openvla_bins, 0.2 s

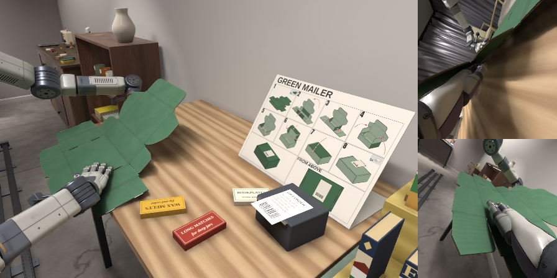R -348 177 861, -10 65 76, -17 -76 63, 30, tips 56 104 74, 26 142 97, 5 156 99, -17 149 93, -40 125 82. L -272 -23 1135, 42 90 10, 19 -19 96, 29, tips 56 -104 74, 27 -144 96, 5 -152 103, -17 -141 102, -39 -120 89. Base. Camera 1293, 0 -90 -44

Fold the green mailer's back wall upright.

125 128 125 118 124 139 67 128 128 128 129 129 128 128 126 130 128 125 132 128 127 128 129 130 128 137 132 141 81 128 128 128 128 128 128 128 127 128 127 125 125 128 128 128 128 128 128
